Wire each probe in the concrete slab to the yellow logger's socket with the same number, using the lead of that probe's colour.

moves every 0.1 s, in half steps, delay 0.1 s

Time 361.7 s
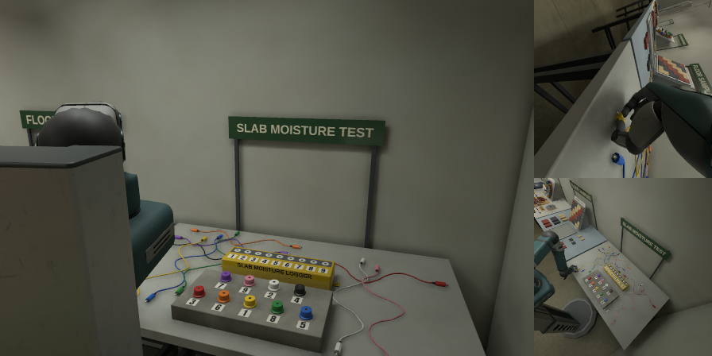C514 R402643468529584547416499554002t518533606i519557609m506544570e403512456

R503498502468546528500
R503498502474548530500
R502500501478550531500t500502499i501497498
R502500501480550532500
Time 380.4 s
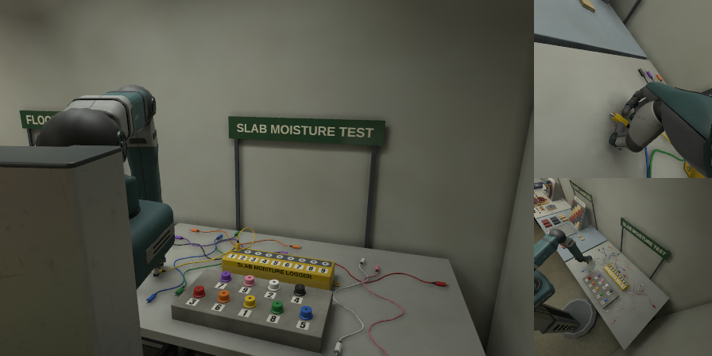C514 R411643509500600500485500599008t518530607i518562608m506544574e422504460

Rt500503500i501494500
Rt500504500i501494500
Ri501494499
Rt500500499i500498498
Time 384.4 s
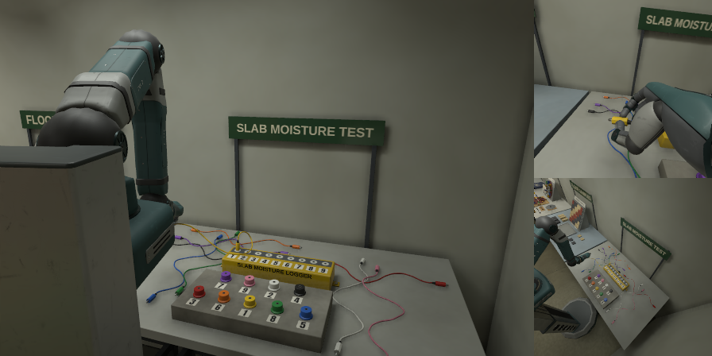C514 R425592499461581544549477584002t518533608i519556610m507545563e434470449

R567420451487486455500
R572434447478486457500
R576454448465488460500
R580474446456486465500
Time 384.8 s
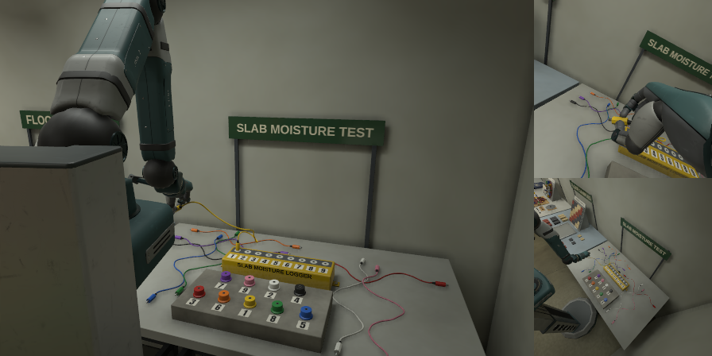C514 R438579489483593532534475591002t518533608i519556610m507545563e439453435

R586494443456486468500
R592510438461484469500
R596528436465482470500
R596540436469480471500
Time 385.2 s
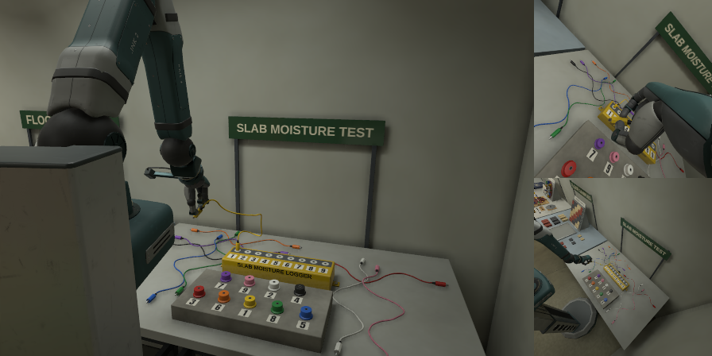C514 R457579475504600502520497598002t518533608i519556610m507545563e445443421

R597546434475482473500
R600544434477484474500
R600532431479484476500
R596520433481482475500
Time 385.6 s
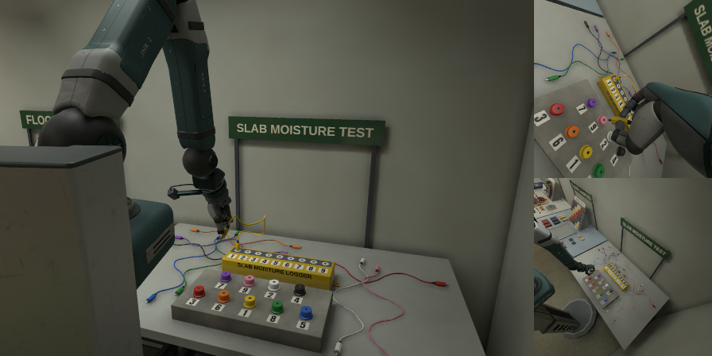C514 R477588461524596487508512599002t518533608i519556610m507545563e456446422

R575522447484478475500
R550534465491476475500
R528566481508482471500
R512594491525490469500
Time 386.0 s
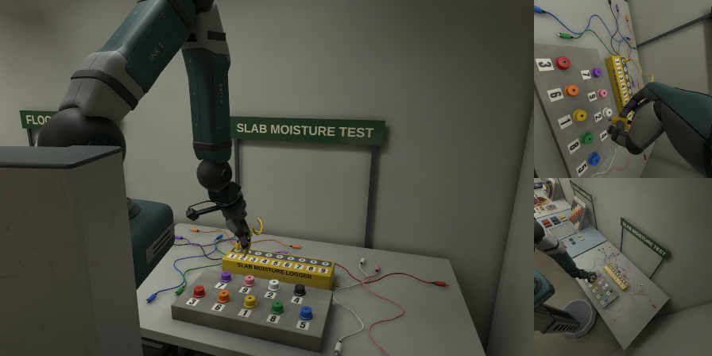C514 R491594452544589485496519598002t518533608i519556610m507545563e466451423

R504598495533496470500
R499590494534498473500
R497574495524500483500
R495558496512500491500
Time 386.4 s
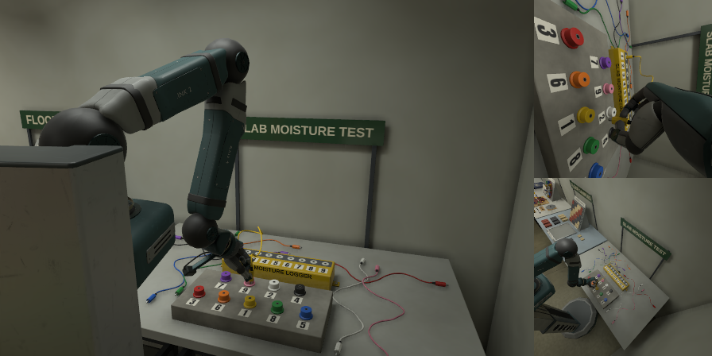C514 R493614451560580505494498600002t518533608i519556610m507545563e480481441

R498534499505500497500
hold
hold
hold
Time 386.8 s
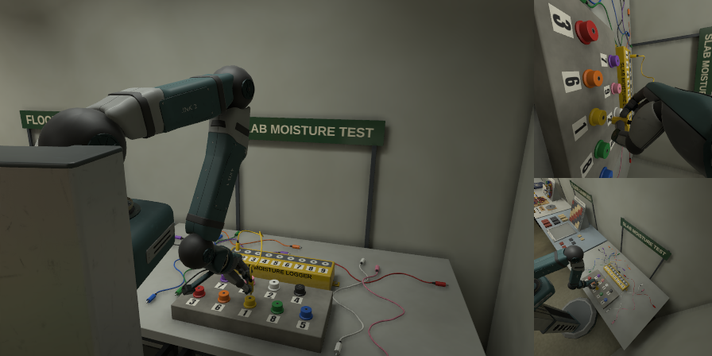C514 R493619451562578508494495600002t518533608i519556610m507545563e483494444

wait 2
R494504501501496496500
R493508499502494494500
R494510501501496496500
R499510502
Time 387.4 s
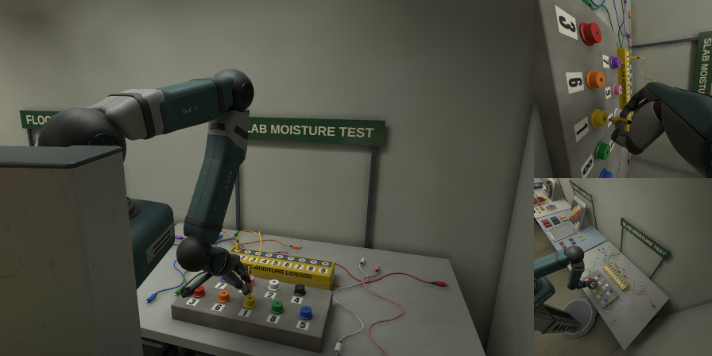C514 R492620451564576509492494600002t518533608i519556610m507545563e482497445

R500510500
R500510500
R500508500
R500508500
